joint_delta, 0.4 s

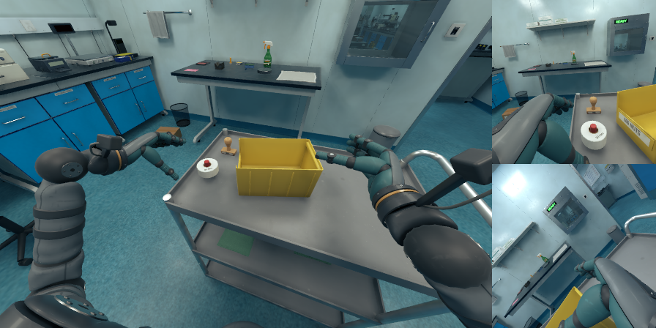R joints 41 41 -32 142 12 -74 134, 474 -72 1065, 61 78 -12, 78 -62 -2, 96, tips 15 -12 123, 21 106 124, 4 106 125, -13 107 122, -28 104 102. L joints 0 44 44 127 68 -80 33, 415 327 977, 45 -46 -76, -88 -34 -32, 96, tips 15 12 123, 21 -106 124, 4 -106 125, -13 -107 122, -28 -104 102. Torso joints 626. Camera 133 28 1275, 71 24 -66, 32 -95 0

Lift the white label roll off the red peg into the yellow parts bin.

L561560417382592506415495t500494501i500506501m500507500r500507500l500503502
